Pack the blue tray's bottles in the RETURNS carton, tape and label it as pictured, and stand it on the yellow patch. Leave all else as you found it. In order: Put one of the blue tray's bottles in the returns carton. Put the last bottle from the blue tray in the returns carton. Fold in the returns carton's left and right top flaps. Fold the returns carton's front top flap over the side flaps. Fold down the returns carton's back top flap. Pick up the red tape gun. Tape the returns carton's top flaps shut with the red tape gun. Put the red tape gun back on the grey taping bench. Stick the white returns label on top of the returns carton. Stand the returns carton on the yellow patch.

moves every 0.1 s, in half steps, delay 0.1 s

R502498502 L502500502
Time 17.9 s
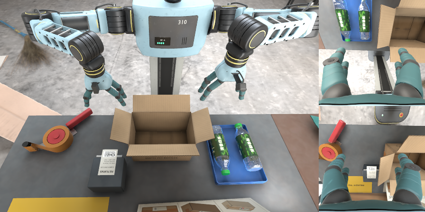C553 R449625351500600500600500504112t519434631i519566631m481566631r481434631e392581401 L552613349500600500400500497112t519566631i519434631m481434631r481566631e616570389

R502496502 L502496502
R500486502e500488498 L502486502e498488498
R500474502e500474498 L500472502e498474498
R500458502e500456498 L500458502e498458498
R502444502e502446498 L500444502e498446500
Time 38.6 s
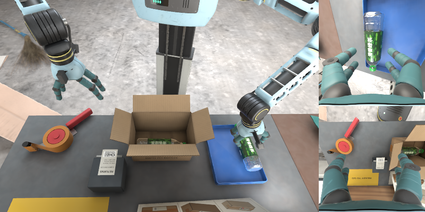C553 R434608344500600500600500501112t519434631i519566631m481566631r481434631e395543409 L587657329534594502406534496067t519542631i519458631m481458631r481542631e616556363

hold
L500498502
hold
hold
L498498502
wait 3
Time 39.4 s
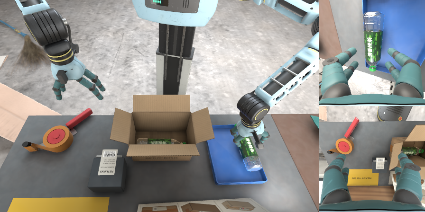C553 R434608344500600500600500501112t519434631i519566631m481566631r481434631e395543409 L587657329534594502406534496067t519542631i519458631m481458631r481542631e616556363

hold
L504516503
L510534503
L516556504e487532494
L522568503e486538496
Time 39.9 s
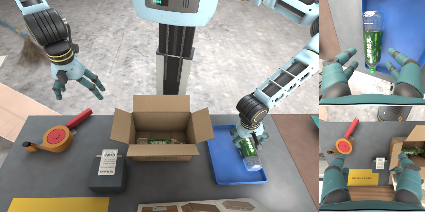C553 R434608344500600500600500501112t519434631i519566631m481566631r481434631e395543409 L588660329534594502406534496067t519542631i519458631m481458631r481542631e616557363

L524570503498500498500
L524566503
L520556503
L516544502
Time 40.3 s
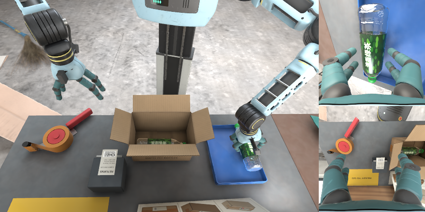C553 R434608344500600500600500501112t519434631i519566631m481566631r481434631e395543409 L591671329534594502406535496067t519542631i519458631m481458631r481542631e613563362

L510526503
L506512503
L502504502500500502500
hold
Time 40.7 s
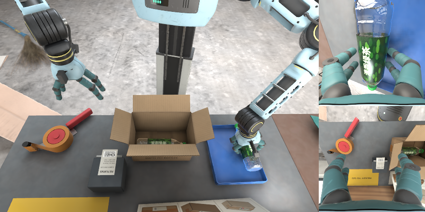C553 R434608344500600500600500501112t519434631i519566631m481566631r481434631e395543409 L593675329535594502406535496067t519542631i519458631m481458631r481542631e612566361

hold
hold
Lt500494500i500505500m500505500r500495500
hold
Lt500494500i500505500m500505500r500495500
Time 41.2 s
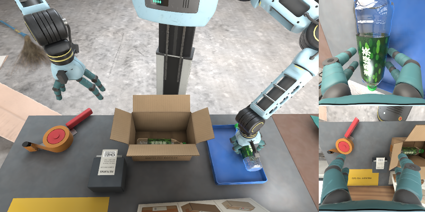C553 R434608344500600500600500501112t519434631i519566631m481566631r481434631e395543409 L593675329534594502406534496066t519541631i519459631m481459631r481541631e612566362

Lt500495500i500505500m500505500r500495500
Lt500495500i500505500m500505500r500495500
Lt500500501i500501500m500501500r500499500
Lt500497500i500506500m500506499r500495500
Lt500494499i500509499m500509499r500491499
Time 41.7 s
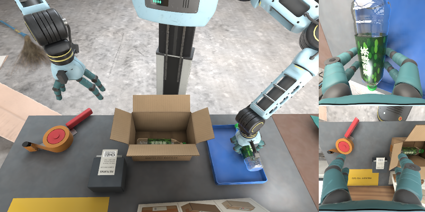C553 R434608344500600500600500501112t519434631i519566631m481566631r481434631e395543409 L593675329534594502406534496056t519536631i519463631m481464631r481536631e612566362

L500496502
L494482501
L488464502
L476432500500498500500
L466404499500496500500t500496500
